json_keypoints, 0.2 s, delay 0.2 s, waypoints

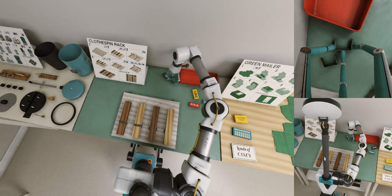R 783 -101 832, 1 0 -100, -98 20 -1, 33, tips 0 -32 199, 28 19 199, 3 -2 196. Base. Camera 282 5 1634, 35 7 -93, 18 -98 0
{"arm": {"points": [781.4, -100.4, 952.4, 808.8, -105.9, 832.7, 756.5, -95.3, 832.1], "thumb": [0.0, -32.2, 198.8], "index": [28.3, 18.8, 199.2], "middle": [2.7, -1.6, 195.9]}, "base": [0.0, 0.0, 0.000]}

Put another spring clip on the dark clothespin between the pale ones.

{"arm": {"points": [781.4, -100.5, 960.4, 801.1, -104.3, 840.6, 764.3, -96.8, 840.2], "thumb": [0.0, -22.4, 197.0], "index": [16.7, 6.0, 196.0], "middle": [7.9, -4.7, 193.0]}, "base": [0.0, -0.5, 0.000]}
